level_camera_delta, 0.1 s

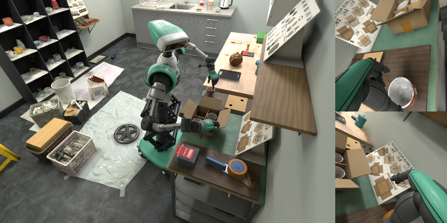R 209 841 739, 32 94 14, 84 -35 42, 96, tips 15 -12 123, 24 105 125, 6 106 125, -10 40 66, -21 39 60. L 355 984 1417, 0 100 -1, -27 1 96, 66, tips 15 9 124, 15 -101 125, 6 -44 74, -10 -40 66, -21 -39 59. Base. Camera 1930, -3 67 74, 100 4 0

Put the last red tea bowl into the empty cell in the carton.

R500501500500500500500t500500500i500500500m500500500r500500500l500500499 L502524499500500500495t500497500i500501500m500500500r500500500l500500500 B500500500
